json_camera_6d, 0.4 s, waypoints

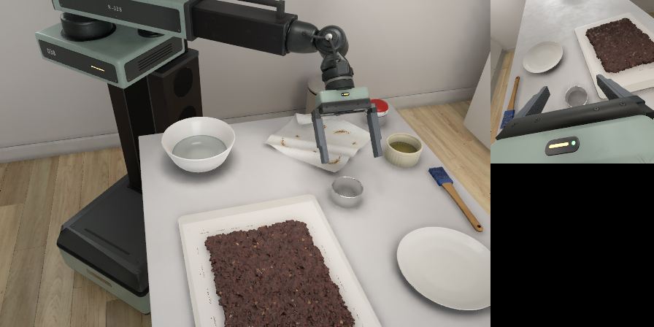R 232 -19 973, 14 98 -14, -98 12 -15, 110. Camera 1633, 0 -77 -64
{"arm": {"position": [0.232, -0.019, 0.973], "rotation": [0.127, -0.153, -0.980, -0.982, 0.117, -0.146], "gripper": 0.110}}

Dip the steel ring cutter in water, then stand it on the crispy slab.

{"arm": {"position": [0.233, 0.036, 1.016], "rotation": [0.133, -0.111, -0.985, -0.982, 0.118, -0.146], "gripper": 0.110}}
